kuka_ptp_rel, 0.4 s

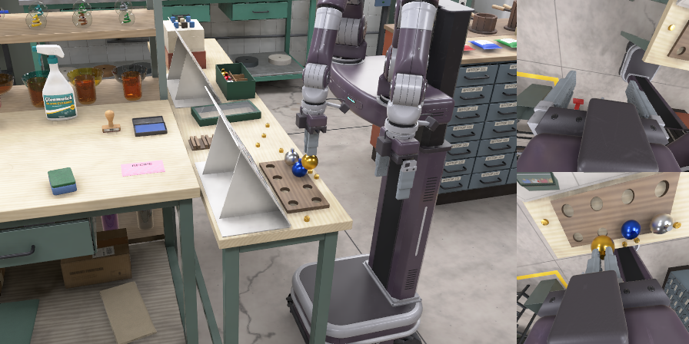R joints -54 27 40 81 0 32 54, 298 142 137, 0 0 -100, 0 -100 0, 11. L joints 60 16 24 105 0 36 -60, 239 499 226, 0 0 -100, 0 -100 0, 94. Torso joints 794. Base. Camera 832 1431 841, -25 -84 -49, -96 27 2

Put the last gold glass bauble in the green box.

R: PTP_REL {A1 -0.07, A2 -1.93, A3 -0.96, A4 0.82, A5 -0.03, A6 2.07, A7 0.10}
R: GRIP(9.8)
